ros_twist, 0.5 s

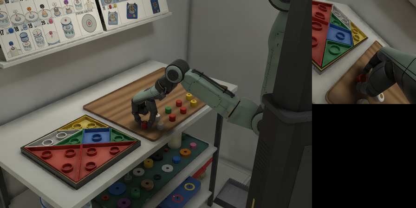R 354 345 33, 0 0 -100, 66 75 0, 11, tips 20 34 149, 21 74 150, 8 52 86, -13 48 76. Base. Camera -735 565 718, 85 -21 -48, -23 -97 1

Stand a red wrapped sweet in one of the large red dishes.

twist: {linear: {x: -0.043, y: 0.151, z: 0.077}, angular: {x: 0.00, y: 0.00, z: 0.00}}
gripper: {position: 0.000}
thumb: {thumb_x: 0.000, thumb_y: 0.003, thumb_z: -0.001}
index: {index_x: 0.000, index_y: 0.000, index_z: 0.000}
middle: {middle_x: 0.000, middle_y: 0.000, middle_z: -0.012}
ring: {ring_x: 0.000, ring_y: 0.002, ring_z: -0.009}
cmd_vel: {linear: {x: 0.000, y: 0.000}, angular: {z: 0.000}}
